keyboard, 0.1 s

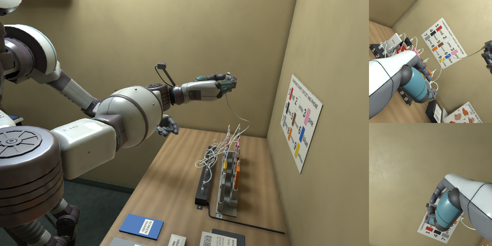R 153 173 715, 76 -18 63, 64 2 -77, 1, tips 25 43 133, 27 74 136, 9 55 79. L -53 429 793, 47 10 -88, -87 -10 -48, 14, tips 21 -34 153, 23 -82 155, 8 -54 92. Base. Camera 718, 1 44 90, 100 -2 0

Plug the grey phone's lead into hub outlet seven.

R> a7 f10 w8 e1 x1 index 0 -1 0 L> d4 r4 w8 k6 l1
